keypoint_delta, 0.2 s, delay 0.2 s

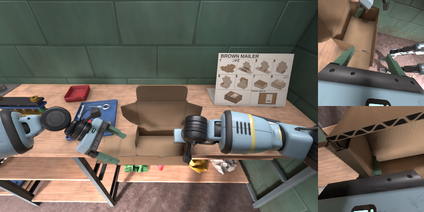R 115 507 366, 2 89 45, -100 1 1, 9. L -142 421 274, 75 66 -2, -3 0 -100, 92. Base. Head 0 40. Camera 527, 0 64 77, 100 0 0

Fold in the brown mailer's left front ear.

R499508502499500500508500500 L439562465516468496531466471 B500500500 E500500
